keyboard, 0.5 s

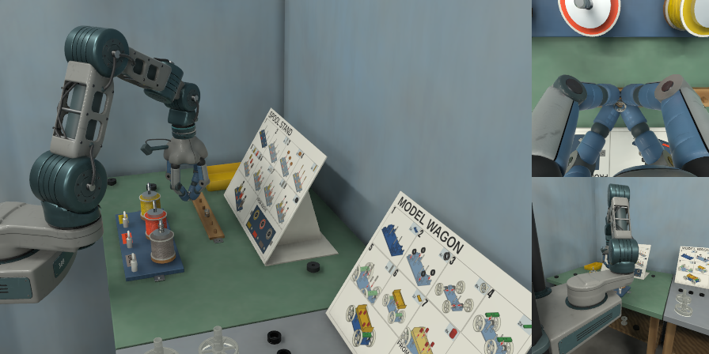R -203 631 1393, 1 100 2, 46 -2 89, 9, tips 0 -14 156, 14 0 156, 0 14 156, -15 0 156. Base. Camera 1544, 0 39 92, 100 0 0

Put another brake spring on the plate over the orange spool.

> a70 r31 s48 i1 x9 thumb 0 2 -1 middle 1 -2 -1 ring 1 0 0
